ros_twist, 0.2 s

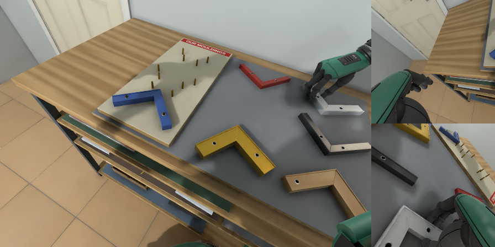R 461 -573 830, 0 0 -100, 24 97 0, 23, tips 15 27 125, 23 65 126, 6 65 125, -10 40 59, -21 40 54. L 425 233 1020, 0 0 -100, -100 0 0, 96, tips 15 12 123, 21 -106 124, 4 -106 125, -12 -107 122, -28 -104 102. Base. Head -17 37. Camera 193 -26 1173, 58 -23 -78, -28 -96 8

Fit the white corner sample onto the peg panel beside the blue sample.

right_twist: {linear: {x: 0.001, y: -0.001, z: 0.046}, angular: {x: 0.00, y: 0.00, z: 0.00}}
right_gripper: {position: 0.008}
right_thumb: {thumb_x: 0.000, thumb_y: 0.000, thumb_z: 0.000}
right_index: {index_x: 0.000, index_y: 0.000, index_z: 0.000}
right_middle: {middle_x: 0.000, middle_y: 0.000, middle_z: 0.000}
right_ring: {ring_x: 0.000, ring_y: 0.004, ring_z: -0.007}
right_little: {little_x: -0.002, little_y: 0.004, little_z: -0.006}
left_twist: {linear: {x: 0.000, y: 0.000, z: 0.000}, angular: {x: 0.00, y: 0.00, z: 0.00}}
left_gripper: {position: 0.096}
left_thumb: {thumb_x: 0.000, thumb_y: 0.000, thumb_z: 0.000}
left_index: {index_x: 0.000, index_y: 0.000, index_z: 0.000}
left_middle: {middle_x: 0.000, middle_y: 0.000, middle_z: 0.000}
left_ring: {ring_x: 0.000, ring_y: 0.000, ring_z: 0.000}
left_little: {little_x: 0.000, little_y: 0.000, little_z: 0.000}
cmd_vel: {linear: {x: 0.000, y: 0.000}, angular: {z: 0.00}}
head: {pan: 0.00, tilt: 0.00}
